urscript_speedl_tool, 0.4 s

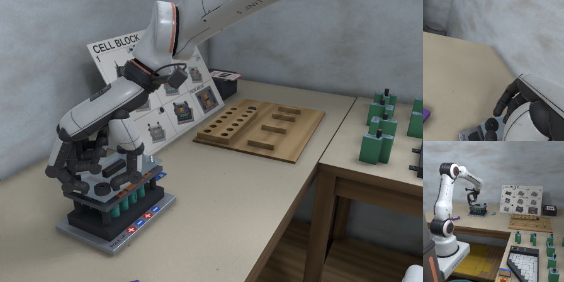R -186 368 560, 0 99 -12, -96 -4 -27, 17, tips 23 40 155, 24 93 156, 9 62 105, -14 57 94, -30 55 84. Base. Camera 469, 0 44 90, 100 0 0

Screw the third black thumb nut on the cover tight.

speedl(in_tool([0.000, -0.001, 0.002, 0.12, 0.03, -1.02]), a=5)
rq_move(225)
set_thumb([0.000, 0.000, 0.000])
set_index([0.000, 0.000, 0.000])
set_middle([0.000, 0.000, 0.000])
set_ring([0.000, 0.000, 0.000])
set_little([0.000, 0.000, 0.000])
set_base([0.000, 0.000, 0.002])
